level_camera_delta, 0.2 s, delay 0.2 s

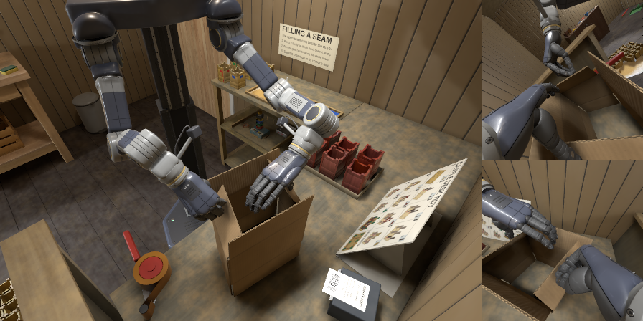R -73 555 446, 33 86 40, 60 14 -79, 0, tips 14 40 124, 21 50 125, 4 49 125, -12 51 122, -28 53 110. L 59 562 466, -14 97 -21, 79 23 57, 96, tips 15 27 115, 21 -119 116, 4 -119 118, -13 -120 114, -27 -113 96. Base. Camera 862, -2 67 74, 100 3 0

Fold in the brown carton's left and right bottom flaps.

R509502507500500500500t501504499i500499500m500500500r500500500l500500500 L493505496499500500500t501498501m500500500r500500500l499498497 B500500500
